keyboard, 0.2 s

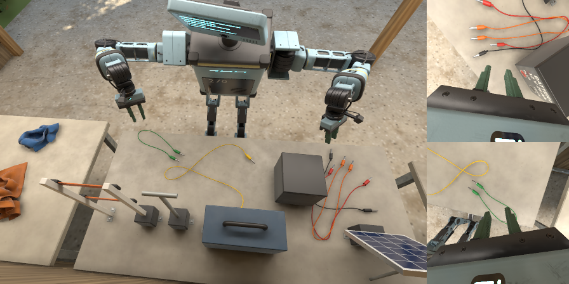R -351 766 578, 11 94 -33, -94 0 -34, 31. L 495 817 489, 21 93 -30, -80 -2 -60, 31. Base. Camera 997, -2 86 50, 100 2 0

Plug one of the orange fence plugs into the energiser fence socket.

L> d11 f6 s4 q9
